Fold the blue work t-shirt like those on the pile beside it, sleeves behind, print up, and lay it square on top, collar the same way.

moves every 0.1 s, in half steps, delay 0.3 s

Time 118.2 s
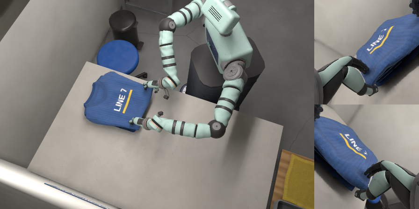C567 R482862429486599505406485531049t512508604i518571605m504570605e507787486 L465861375487599505594514469047t513491604i518431605m503431606e565813354

R501456503498500495500 L503454504498500495500
R500448504 L501446503
R500442504499498497500 L501442503500498496500
R491442509498492495500 L511444501498492495500
R483446518498482495500 L518446500498484495500
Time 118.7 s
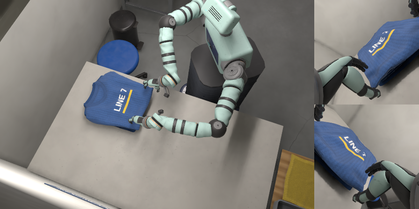C567 R483854428490599503405489531064t512501605i518578605m503578605e507781489 L466853375490599503595510469063t513499604i518422605m503422606e564808354

R477448525500476496500 L520446500497480496500
R475448524500476496500 L521446499497480496500
R476448522498478495500 L521446497500480496500
R476448522500478496500 L521446497500478496500
R476448522500476496500 L523448498500478496500e505468503
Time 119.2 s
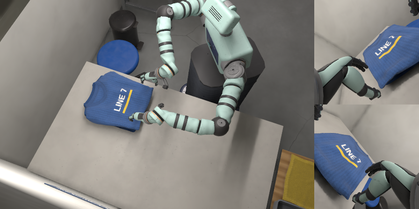C567 R479839432494600501402494517064t512501605i518578605m503578605e501774500 L469839374494600501598506481064t513499604i518422605m503422606e567799353

R476448522500476496500 L521448499500480496500e505468503
R475446524500476496500 L521446499500480496500
R478448523500478496500 L521448499500480496500
R487468514499486497500 L515466501500488496500
R497488505
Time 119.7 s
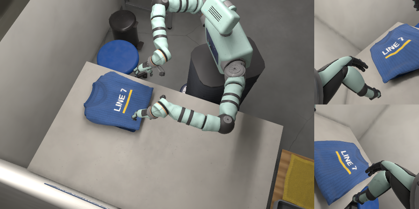C567 R472825437498600500400498495064t512501605i518578605m503578605e496772515 L475825373498600500600502501064t513499604i518422605m503422606e571790354

L502496501
hold
hold
hold
hold
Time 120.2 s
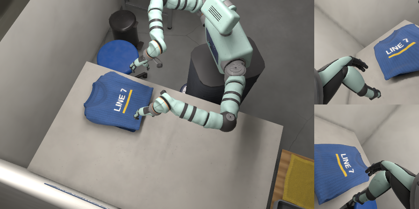C567 R470820439500600500401500486064t512501605i518578605m503578605e495772518 L477820372500600500600500508064t513499604i518422605m503422606e571789354

L502496505
L500496504
hold
hold
hold
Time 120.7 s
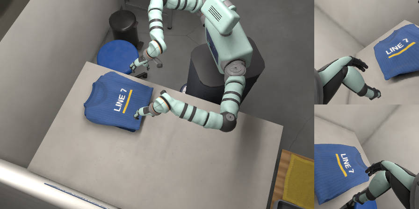C567 R470820439500600500401500486064t512501605i518578605m503578605e495772518 L477820373500600500600500508064t513499604i518422605m503422606e571788354

B502498503
B509493512
B519484526
B529476539
B537470550
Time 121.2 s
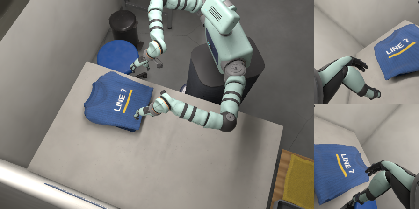C567 R470820437500600500401500485064t512501605i518578605m503578605e493772517 L478820371500600500600500510064t513499604i518422605m503422606e571789355

B543465558
B547463562
B548463563
B545464561
B540468555
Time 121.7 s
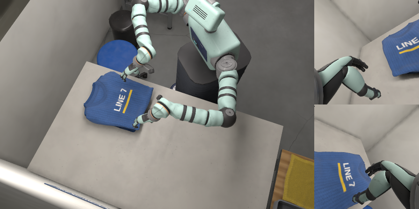C567 R455820423500600500406500466064t512501605i518578605m503578605e464772505 L476820360500600500596500529064t513499604i518422605m503422606e571789361

B534473545
B525480533
B514488519
hold
hold
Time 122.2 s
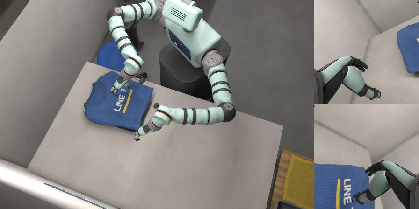C567 R445820405500600500414500449064t512501605i518578605m503578605e439771488 L477820347500600500589500546064t513499604i518422605m503422606e572788367

hold
hold
hold
hold
R498496504
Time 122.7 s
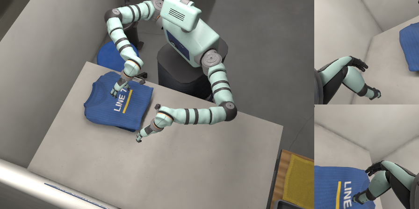C567 R446820404500600500415500448064t512501605i518578605m503578605e437771487 L479820347500600500588500547064t513499604i518422605m503422606e572788367

hold
hold
hold
R487498509500496500500t500504500i500495500m500495500 L495498515t500495500i500504500m500504500
R472500518499492502500t500505500i500494500 L488498530500502500500t500489500i500510500m500510500
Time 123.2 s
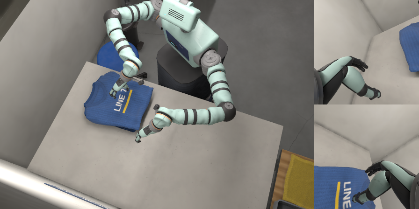C567 R445820404500600500415500448064t512501605i518578605m503578605e437771487 L478820347500600500588500547064t513499604i518422605m503422606e572788367

R457502526496488503500i500494500m500495500 L480498546500504500500t500489500i500512500m500512500
R447502533496486503500t500505500i500494500m500495500 L476498560500506500500t500491500i500505500m500503499
R436502538498482504500t500505500i500494500m500495500 L472502573500506500500t500499500m500501500
R428504541498478504500i500495500m500495500 L468504582500508500500t500498500i500503500m500502500
R427506543496476505500t500504500i500495500m500495500 L465504583500508500500t501487498i500511499m500508499
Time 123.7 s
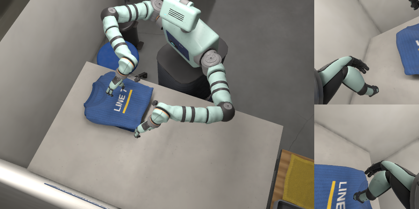C567 R436821409498600498419498441053t513506605i518571605m504572605e430775495 L475820355500600500589500545043t513489604i518433605m503432605e569788367

R429506544496476505500t500504500i500495500m500495500 L461506583500506500500t500499500i500502500m500502500
R431506543496476503500t500504500i500495500m500495500 L461508583500506500500i500499500m500501500
R436508543496476503500t500504500i500495500m500495500 L460508581
R439508540496476505500t500504500i500495500m500495500 L459508578500504500500
R444508540496476505500t500504500i500495500m500495500 L459510578500504500500t500501500
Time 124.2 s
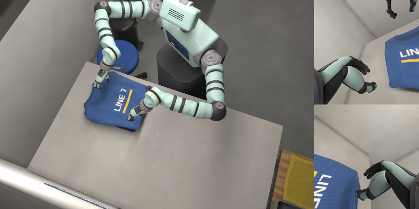C567 R416823419496600495435493425039t513512605i518563605m504564605e419784513 L464823377500600500592500539036t513484604i518436605m503435605e558787367

R446508539495476502500t500504500i500495500m500495500 L457510577502504501500
R449508538495476502500t500505500i500495500m500495500 L453510577
R452508537496476505500t500505500i500495500m500495500 L451512576500502500500
R456510537496474505500t500505500i500495500m500495500 L449514575499502502500
R459510536495474502500t500505500i500495500m500495500 L447514575501502503500
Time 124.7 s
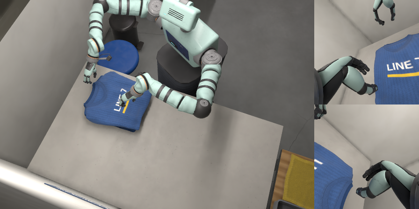C567 R400826430495599489454488412027t513517605i518556605m504557605e415792529 L452826398500600500593499536039t513487604i518435605m503435605e540787371

R459510536495474502500t500505500i500495500m500495500 L447516575
R461512535495474502500t500505500i500495500m500495500 L448520573500502500500
R464512534495474502500t500505500i500495500m500495500 L447522570
R465512532495476502500t500505500i500495500m500495500 L449524566499502502500
R466512530495476502500t500505500i500495500m500495500 L452526564501502503500
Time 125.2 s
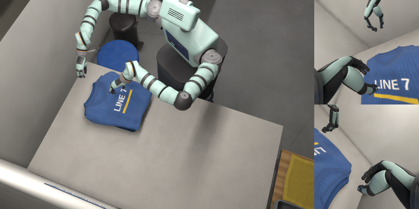C567 R388830439496598483477482404012t513524605i518549605m504550605e415799539 L436832419501600500594499535039t513487604i518435605m503435605e519788382

R469512528495476502500t500505500i500496500m500495500 L457528559
R473512525497476501500t500505500 L459532554
R475512524497478501500t500506500 L462542548
R476510522496480500500t500506500 L465554546
R480510519496482500500t501508497i499494498m500497499 L471556537
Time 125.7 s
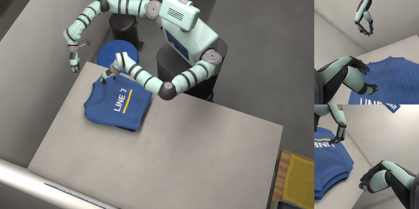C567 R378834447500597477499478403000t513531605i518543606m504543606e414806541 L422840436501600500594499534039t513487604i518435605m503435605e503793397

R484508515497484501500t501515494i499489496m500495498 L477552529
R491504509499488502500t501507497i500494498m500498499 L486542520e485526528
R497502507500492500500t501503499i500497499m500500499 L492528512
Rt501502500i499498500m500501500 L497512505
Rt500502499
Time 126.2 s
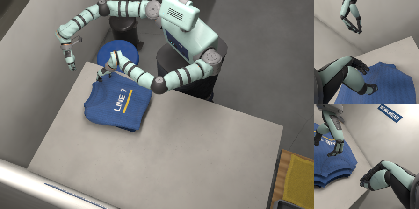C567 R372837452504597474515474405000t512536604i518541605m503540605e414811538 L414855446501600500594499534039t513487604i518435605m503435605e496802408

Rt500503499m500499500
Rt500504498i500497499
hold
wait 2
R505496498 L506498496
R506496496 L507498494
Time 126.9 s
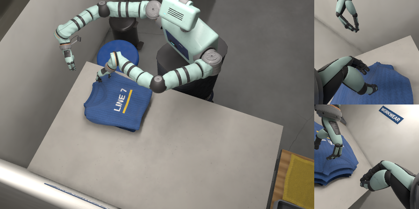C567 R372838452505597475516474405000t512535604i518542606m503541605e414811537 L413857446500600500594500534039t513487604i518435605m503435605e495803409

hold
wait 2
L502500501
L498510504
L497520505
L496524505
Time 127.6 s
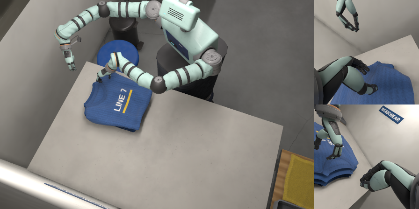C567 R372838452505597475516474405000t512535604i518542605m503541605e414811537 L414857446500600500594500534039t513487604i518435605m503435605e495803408

L496514503
L499498502
hold
L504498500
hold
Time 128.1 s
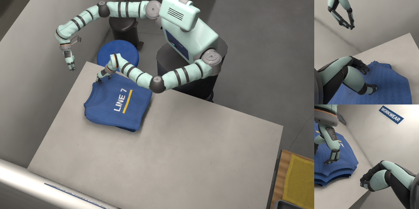C567 R372838452505597475516474405000t512535604i518542605m503541605e414811537 L412862447500600500594500534039t513487604i518435605m503435605e494806410

hold
L503498499
L503500499
hold
L504498500
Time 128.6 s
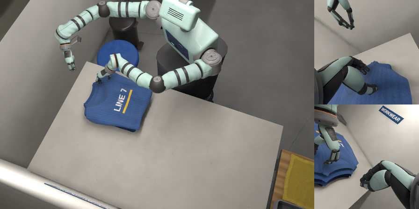C567 R372838452505597475516474405000t512535604i518542605m503541605e414811537 L412862447500600500594500534039t513487604i518435605m503435605e494806410

hold
L504498500
L504500500
hold
L502498501
L502500501
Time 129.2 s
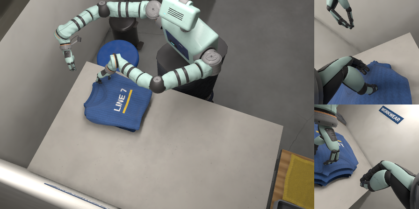C567 R372838452505597475516474405000t512535604i518542605m503541605e414811537 L412863447500600500594500534039t513487604i518435605m503435605e494807410

L504502500
L504502500
Lt500498500i500501500
Lt500492499i500505499m500503499
L503498499t500498500i500501500m500501500
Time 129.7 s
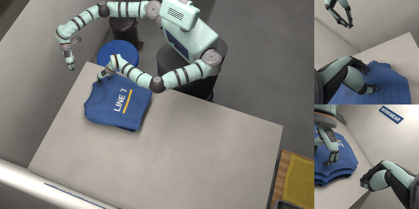C567 R372838452505597475516474405000t512535604i518542605m503541605e414811537 L412864447500600500594500534039t513487604i518435605m503435605e494807411

L503500499t501491499i500506500m500503500
Lt500499500i500502500m500503500
L504498500t501494499i500504499
L504500500t501485497i499510498m500506499
Lt501482495i499511497m500506498
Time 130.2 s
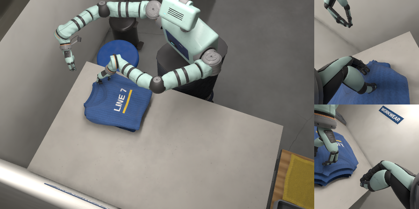C567 R372838452505597475516474405000t512535604i518542605m503541605e414811537 L412864447500600500594500534031t513481604i518439605m503437605e494808411

L502498501t501488497i500508499m500505499
L502498501t500497500i500502500
Lt499505502i500498501m500500501
L504500500i500498501m500500501
Lt499506502i500498501
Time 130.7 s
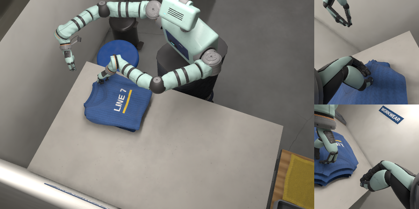C567 R372838452505597475516474405000t512535604i518542605m503541605e414811537 L412865447500600500594500534006t514465600i517450603m503444603e494808411

Li500498501
L503498499t500504502
hold
hold
L504498500
L504500500t500502500
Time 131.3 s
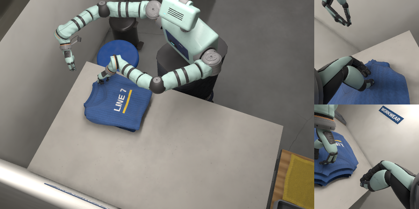C567 R372838452505597475516474405000t512535604i518542605m503541605e414811537 L412866447500600500594500534015t513473604i517447605m503444605e494808411

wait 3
L504498502m500500501
L504500502
L503500499i501499501
hold
hold
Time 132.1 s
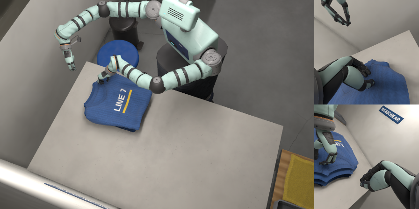C567 R372838452505597475516474405000t512535604i518542605m503541605e414811537 L412866447500600500594500534015t513473604i517447605m503444605e494809411

L504500500
hold
L504500500
hold
L503500499
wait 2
Lt500502501
Lt500504501i500499500m500499500
Lt500505501i500497500m500498500
Lt500506501i500496500m500497500
Lt500507501m500497500
Lt500507501m500497500
Lt499508501
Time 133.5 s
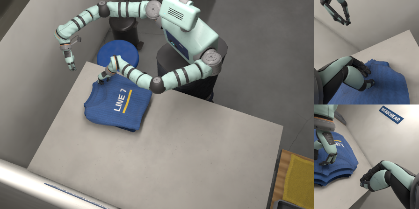C567 R372838452505597475516474405000t512535604i518542605m503541605e414811537 L412867447500600500594500534017t513474604i518444605m503444605e494809411

Lt499509501
Lt500503501i500501500
Lt500495499i499505499m500502500
Lt501487497i499510498m500504499
Lt502482494i499512496m500506498
Lt502478491i500514494m500508497
Lt502482492i500512495m500507498
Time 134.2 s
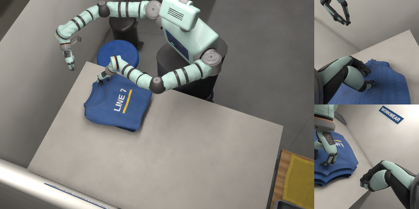C567 R372837452505597475516474405000t512535604i518542605m503541605e414811537 L412867447500600500594500534018t513474604i518444605m503443605e494809411

L504500502t501491496i500507498
Lt502496499i499506499
L504498500t501499501i499505499m500501501
L504500500t501502502i500503500m500500501
Lt501504502i500501500m500499501
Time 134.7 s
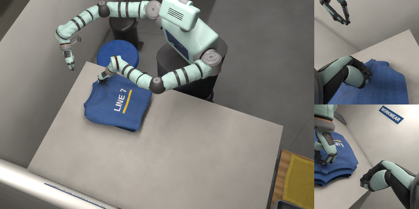C567 R372838452505597475516474405000t512535604i518542605m503541605e414811537 L412867447500600500594500534000t513458598i518453603m503451602e494809411

Lt501505502m500499501
Lt500505502i500500501
Lt500506503i500499501
Lt500506504m500501502
Lt500504503i500502501m500502501
Lt500503503m500503501
Lt500502502i500503500m500504500
Lt500501502i500505500m500504500
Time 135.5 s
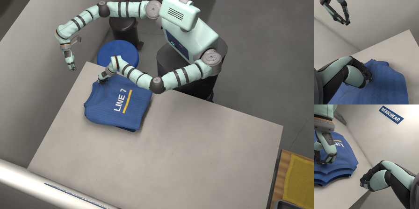C567 R372837452505597475516474405000t512535604i518542605m503541605e414811537 L412867447500600500594500534000t513462602i518453604m503451604e494809411

L504502500t500500501i500506499m500505500
Lt500498501i500506499m500506500
L504502500i500507498m500506500
Lt501496499i499505498m500503498
L504502500t502483494i498516494m501509496
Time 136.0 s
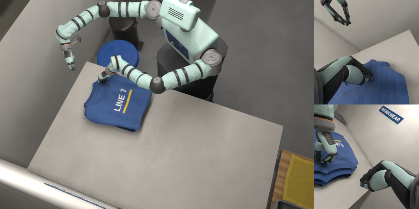C567 R372838452505597475516474405000t512535604i518542605m503541605e414811537 L412867447500600500594500534000t512461604i518455606m503454606e494809411

Lt504471485i496523488m501512493
L504500500t506465479i497527485m501514493
hold
Li496523486
Lt506469481i496522487m500512493
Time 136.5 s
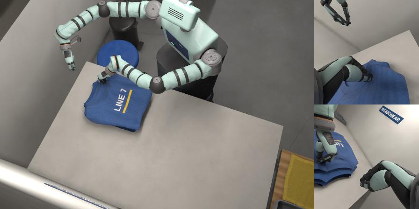C567 R372837452505597475516474405000t512535604i518542605m503541605e414811537 L412867447500600500594500534000t511459604i517459605m505458605e494809411

L504500500
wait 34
L503496499t506470482i496520488m501511494
Lt504484492i498509495m500502498
L504498500t502511501i501490501m500490501
Lt501528502i500477502m500480501
Lt502526502i498474501m500480501
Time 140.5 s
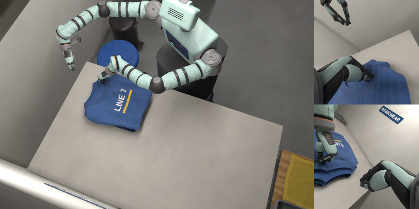C567 R372838452505597475516474405000t512535604i518542605m503541605e414811537 L412866447500600500594500534000t511457603i518461604m503459605e494809411

Lt502531500i497476499m501482499
Lt501525498i498489499m501488499
Lt501521498i500497500m500495500
Lt500515498i501501501m500499501
Lt500496501i500504500m500502500
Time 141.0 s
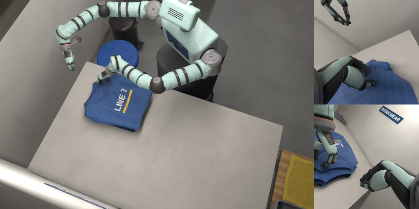C567 R372838452505597475516474405000t512535604i518542605m503541605e414811537 L412866447500600500594500534032t513480604i517434605m503437605e494809411

Lt500478499i500511498m500506499
Lt502465495i499518496m500510498
L503496499t503465490i500519495m500510497
L503492499500498500500t502478493i500512497m500509498
L503486499500496500500t500492497m500506499
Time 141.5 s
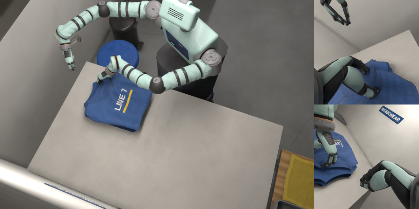C567 R372837452505597475516474405000t512535604i518542605m503541605e414811537 L412867447500600500594500534033t513484604i518440605m504437605e494809411

L504480500500494500500t499504502i500498501m500499501
L505476498500490500500t498513504i500494502m500495502
L505478498500486500500t498525506i500484503m500487503
L504484497500482500500t499516504i500492502m500496502
L504490497500480500500t500514502i500491501m500493501
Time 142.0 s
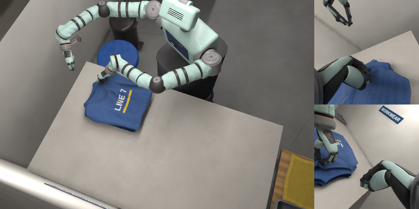C567 R372838452505597475516474405000t512535604i518542605m503541605e414811537 L412864447500600500593500537003t514464599i518449603m504446603e494807411

L503494495499478502500t500512500i500491500m500491500
L504496495499476502500t500516500i500485500m500485500
L504498495499474502500
L503498495497474501500
L503498495498472499500t500503500
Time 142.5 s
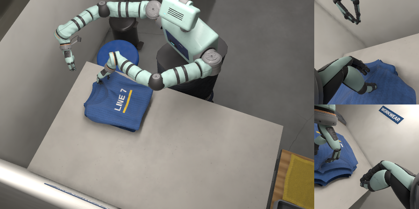C567 R372838452505597475516474405000t512535604i518542605m503541605e414811537 L412861446500600500584500554042t513488604i518433605m504433605e493805415

L502498496500474500500
L504498497499478502500
L504498497499482502500
L504498497499486502500
hold
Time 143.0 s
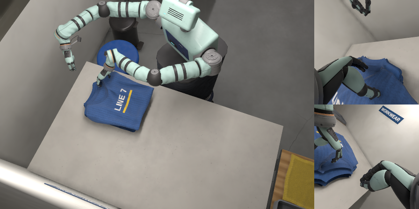C567 R372838452505597475516474405000t512535604i518542605m503541605e414811537 L412862445500600499568501573062t513498604i518424605m504423605e491805421

hold
hold
L504498500496500503500
L504500500493500506500
L504500502493500506500
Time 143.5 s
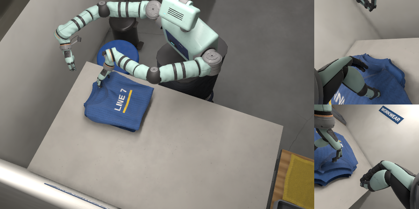C567 R372837452505597475516474405000t512535604i518542605m503541605e414811537 L412862444499600499562502578062t513498604i518424605m504423605e490805423

L504498502493500506500
L504498500
L504500500
L503502499
L503502499
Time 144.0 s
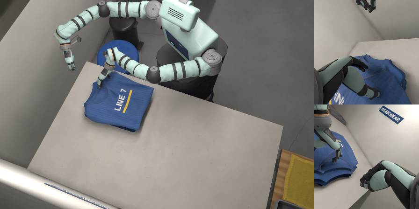C567 R372838452505597475516474405000t512535604i518542605m503541605e414811537 L412863444495600493562509578062t513498604i518424605m504423605e490805423

L503502499
L504502500
L504500500
L504500500
L504500500
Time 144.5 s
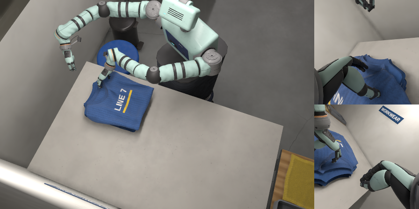C567 R372838452505597475516474405000t512535604i518542605m503541605e414811537 L412864444495600493562509578062t513498604i518424605m504423605e490806424

L503502499
L503502499
L504502500
L504502500
L503502499
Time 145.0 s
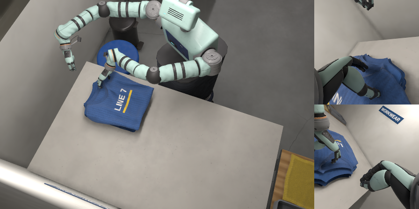C567 R372838452505597475516474405000t512535604i518542605m503541605e414811537 L412865444495600493562509578062t513498604i518424605m504423605e490807424

hold
Lt500499500
hold
hold
hold
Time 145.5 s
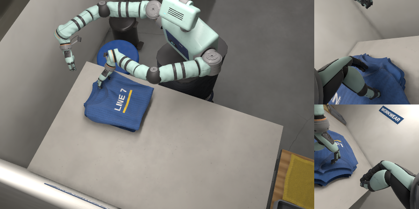C567 R372838452505597475516474405000t512535604i518542605m503541605e414811537 L412866444495600494562508578062t513498604i518424605m504423605e490807424

L503500499500500500500
L504500497504500497500
L504500497508500493500
L502498496511500492500
L501498498511500492500
L503500499511500492500
L503500499511500492500
hold
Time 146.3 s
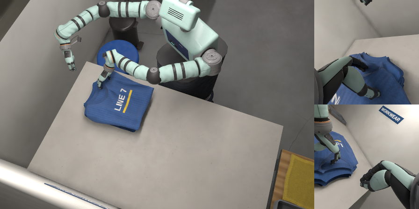C567 R372838452505597475516474405000t512535604i518542605m503541605e414811537 L412866444501600500562499578062t513498604i518424605m504423605e490808424

L504500500
L504502500
L504502500t500499501
hold
L504502500
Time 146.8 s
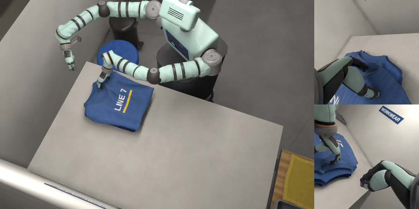C567 R372837452505597475516474405000t512535604i518542605m503541605e414811537 L412867444505600505562493578062t513498604i518423605m504423605e490809424

hold
Lt500498500i500502500m500502500
Lt500493500i500506500m500503500
Lt500486499i500510500m500505500
Li500509500m500506500
L505502503t500491499m500507500
Li500505499m500509500
Li500504500
